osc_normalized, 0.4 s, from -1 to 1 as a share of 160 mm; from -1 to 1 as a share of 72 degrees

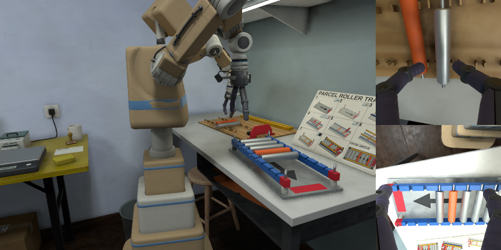R 270 -277 245, 0 0 -100, 0 100 0, 126, tips 0 -74 146, 0 74 147. L 440 381 97, -5 15 -99, 27 -95 -16, 39, tips 0 28 146, 0 -27 146. Base. Camera -37 -1136 428, 14 96 -24, 99 -15 -3

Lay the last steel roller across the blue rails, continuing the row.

[0.000, 0.000, 0.000, 0.000, 0.000, 0.000, -1.00, 0.000, 0.000, 0.000, 0.000, 0.000, 0.000, 0.002, -0.003, -0.014, 0.000, 0.002, -0.006, 0.39, 0.000, 0.000, 0.000, 0.000, 0.000, 0.000, 0.000, 0.000, 0.000]
